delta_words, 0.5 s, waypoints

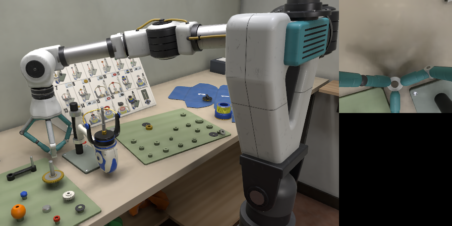R -354 494 798, 0 100 0, 100 0 -7, 17, tips 0 -14 166, 13 7 167, -14 7 167. Camera 486, 0 39 92, 100 -1 0

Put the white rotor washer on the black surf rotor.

R right 19 up 147 near 9 ccw 2 close 15t500505498i494496497m506498497
